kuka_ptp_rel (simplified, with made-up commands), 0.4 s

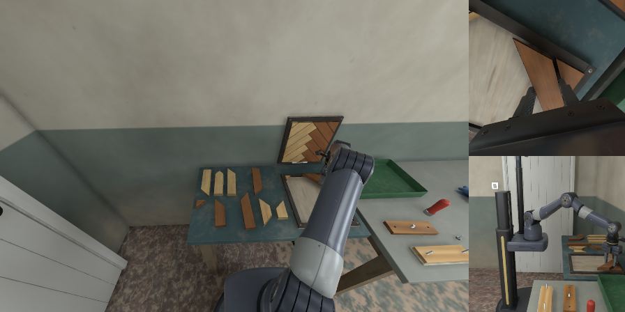R joints 36 69 40 0 71 -80, 579 -371 52, 0 0 -100, 70 -71 0, 49. Torso joints 500. Base. Camera 26 148 733, 75 -3 -66, -4 -100 0

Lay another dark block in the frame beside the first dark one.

PTP_REL {A1 -0.36, A2 -1.10, A3 3.87, A4 -1.09, A5 -5.90, A6 0.37}
GRIP(36.2)
